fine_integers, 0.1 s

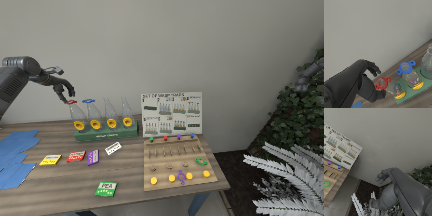R 378 -439 481, 0 0 -100, 100 -8 0, 52, tips 15 13 124, 24 80 125, 7 80 125, -10 40 66, -21 39 59. L 620 514 319, -1 -1 -100, -99 -10 1, 47, tips 15 -15 125, 24 -78 126, 6 -78 125, -10 -41 64, -22 -39 59. Base. Head 0 36. Camera 83 0 643, 80 0 -59, 0 -100 0
37826,-43947,48147,-23131,-21249,11,5184,1544,1332,12427,2418,8025,12524,671,8007,12521,-980,4039,6616,-2100,3943,5930,61969,51395,31930,23250,-20924,-13,4731,1509,-1542,12464,2403,-7765,12558,584,-7780,12498,-980,-4094,6420,-2153,-3948,5852,0,0,0,16,6271

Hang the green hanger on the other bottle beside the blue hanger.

37826,-43985,48131,-23119,-21241,3,5165,1550,1341,12429,2415,8035,12523,668,8012,12517,-984,4043,6632,-2140,3942,5860,61081,48131,34496,22864,-21334,-33,4746,1527,-1525,12464,2400,-7772,12556,583,-7831,12496,-982,-4104,6497,-2126,-3949,5869,-6,6,-1,39,6286
